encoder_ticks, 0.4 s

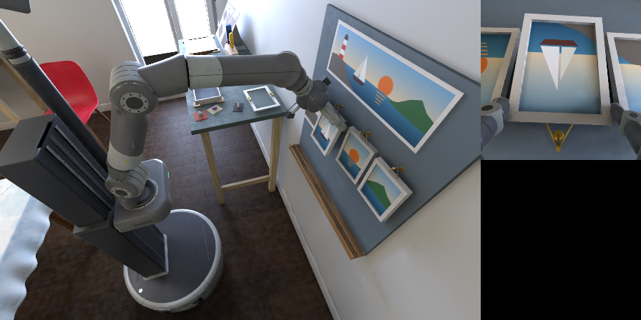R joints 18 21 19 80 -22 42 -95, 817 -43 1130, 70 -3 -71, 4 100 0, 119, tips 0 -74 176, 30 124 157, 0 69 179, -30 124 157. Torso joints 622. Base. Camera 365 -574 1631, 13 64 -76, 96 -27 -6
2253,2287,2269,2957,1800,2524,966,119,0,-74,176,30,124,157,0,69,179,-30,124,157,622,0,0,2048

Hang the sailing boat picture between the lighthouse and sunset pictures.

2253,2287,2269,2957,1800,2524,966,125,0,-77,176,30,124,157,0,72,179,-30,124,157,622,0,0,2048
